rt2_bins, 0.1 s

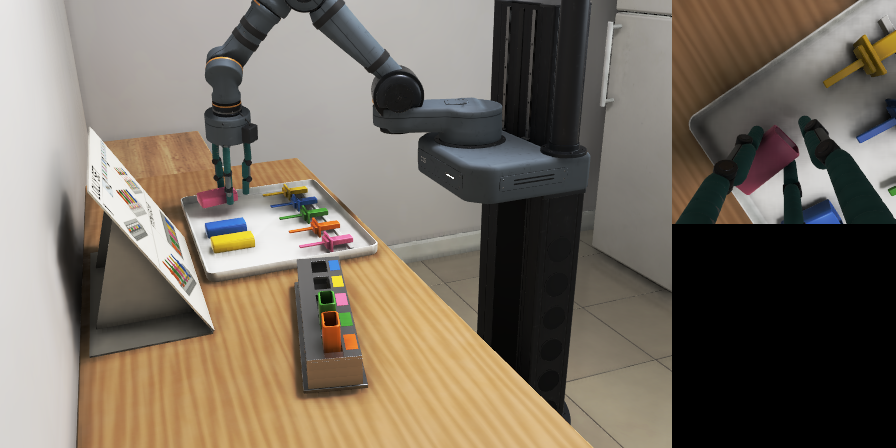R 556 -219 50, 1 -18 -98, -98 -18 2, 51. Base. Camera 771 1317 568, -27 -89 -37, -95 30 -4

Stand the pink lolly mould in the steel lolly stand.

0 127 140 133 117 129 139 231 128 128 128
